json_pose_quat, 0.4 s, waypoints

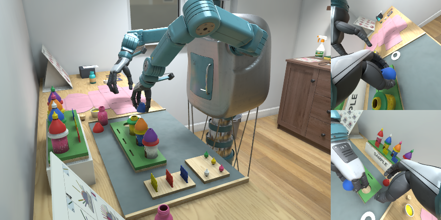R 490 -63 184, -10 27 -96, 93 37 1, 62, tips 15 9 124, 21 85 126, 4 85 125. L 432 22 116, 0 0 -100, -31 95 0, 40, tips 16 -19 124, 21 -73 125, 4 -75 125. Base. Camera 753 1012 520, -37 -85 -37, -92 40 -1
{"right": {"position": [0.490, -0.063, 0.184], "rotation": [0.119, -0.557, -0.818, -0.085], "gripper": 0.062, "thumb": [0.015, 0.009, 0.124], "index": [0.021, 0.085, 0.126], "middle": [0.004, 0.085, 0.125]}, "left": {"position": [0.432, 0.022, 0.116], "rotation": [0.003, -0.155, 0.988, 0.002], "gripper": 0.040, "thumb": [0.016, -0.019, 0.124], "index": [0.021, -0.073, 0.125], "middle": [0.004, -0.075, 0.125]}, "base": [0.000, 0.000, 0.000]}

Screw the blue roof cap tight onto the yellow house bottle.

{"right": {"position": [0.492, -0.075, 0.152], "rotation": [0.251, -0.601, -0.728, -0.212], "thumb": [0.015, 0.008, 0.124], "index": [0.021, 0.086, 0.126]}, "left": {"position": [0.445, 0.034, 0.124], "rotation": [0.002, -0.368, 0.930, 0.002], "gripper": 0.025, "thumb": [0.017, -0.036, 0.121], "index": [0.021, -0.061, 0.123], "middle": [0.004, -0.068, 0.124]}}
